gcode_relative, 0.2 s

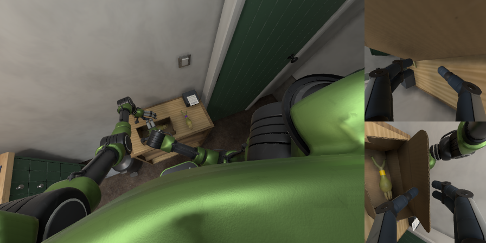R 441 65 278, 87 13 -48, 47 7 88, 27, tips 0 -23 145, 12 21 147, -12 21 146. L 555 57 133, -30 -72 -62, 22 58 -78, 50, tips 0 34 145, 12 -33 147, -12 -33 147. Base. Camera 90 -18 1027, 37 -13 -92, -33 -95 0

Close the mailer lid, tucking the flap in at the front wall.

T1 G91 G1 X2.0 Y0.0 Z-2.6 A0.0 B0.0 C0.0 S19.4
T1 M100 (thumb) 0.0 2.5 0.0
T1 M100 (index) 0.0 -3.9 0.0
T1 M100 (middle) 0.0 -3.3 0.0
T2 G91 G1 X-0.4 Y0.5 Z-0.8 A0.0 B0.0 C0.0 S49.8
